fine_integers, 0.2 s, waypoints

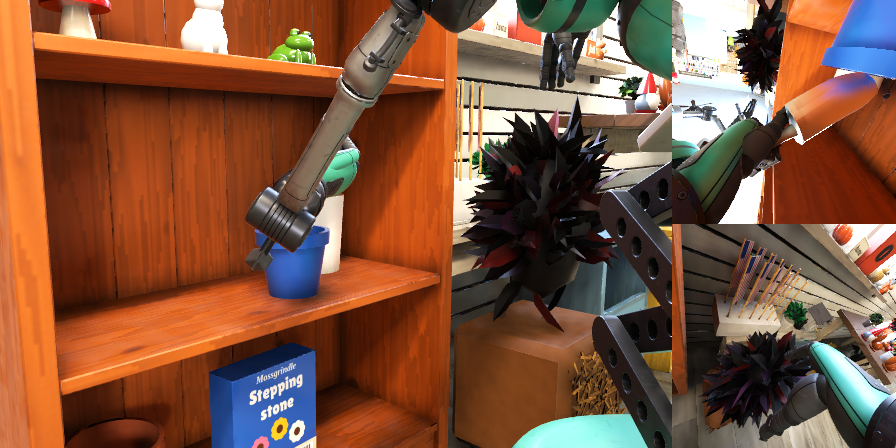R 505 77 769, 0 0 -100, 100 0 0, 96, tips 15 -12 123, 21 106 124, 4 106 125, -13 107 122, -28 104 102. L 273 517 658, 73 27 62, -49 84 21, 0, tips 63 -96 79, 22 -37 60, 5 -41 66, -12 -41 59, -29 -45 51. Camera -580 473 660, 99 1 -15, 1 -100 -1
50483,7706,76860,-22209,-22219,27,9600,1493,-1203,12307,2112,10564,12424,394,10632,12533,-1255,10668,12163,-2816,10435,10223,27286,51733,65755,-371,9124,5870,0,6342,-9648,7911,2209,-3680,6020,504,-4104,6568,-1216,-4091,5890,-2897,-4455,5133

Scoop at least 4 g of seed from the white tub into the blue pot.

50517,7693,76894,-22207,-22220,9,9600,1492,-1200,12307,2112,10562,12425,393,10631,12533,-1256,10666,12164,-2816,10434,10224,27571,50961,65941,481,9186,6080,0,6456,-9545,7989,2203,-3780,6019,494,-4294,6262,-1265,-4239,5664,-2904,-4495,5100
